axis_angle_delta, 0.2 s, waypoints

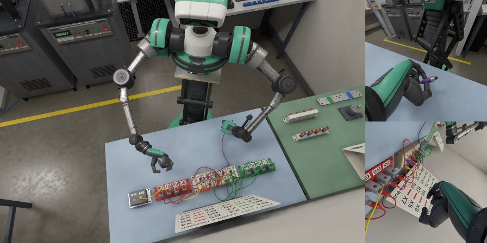R 663 -64 1046, 90 41 -17, -41 91 1, 15, tips 17 26 107, 17 68 108, 6 43 74, -10 40 66, -21 39 59. L 251 253 894, -47 17 -87, 32 95 1, 3, tips 18 -34 106, 18 -58 108, 6 -45 62, -10 -43 56, -22 -42 51. Base. Camera 865 102 2021, -46 -12 -88, -20 98 -3

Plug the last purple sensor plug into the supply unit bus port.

right position: 0.0 0.0 0.0; index: 0.0 0.0 0.0; ring: 0.0 0.0 0.0; little: 0.0 0.0 0.0
left position: 0.0 0.0 1.4; gripper: 0.0; thumb: 0.0 -0.4 -0.2; index: 0.1 0.6 -0.4; middle: 0.0 0.1 0.1; ring: 0.0 0.0 0.0; little: 0.0 0.0 0.0
base: 0.0 0.0 0.0
